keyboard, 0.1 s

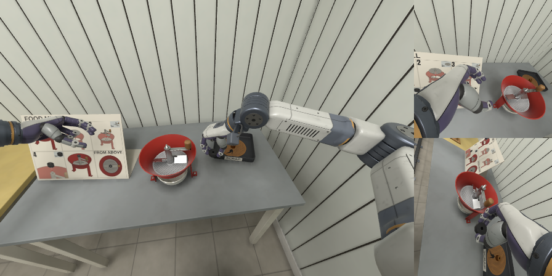R 22 399 368, 0 100 1, -89 0 46, 26, tips 15 25 124, 24 67 125, 6 67 125, -10 43 56, -22 42 51. L -390 322 361, 72 68 13, 20 -3 -98, 55, tips 15 -12 124, 23 -82 125, 6 -82 126, -10 -40 66, -21 -39 60. Base. Camera 1397, 0 67 74, 100 0 0

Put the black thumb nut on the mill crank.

R> a19 r9 w4 q3 x15
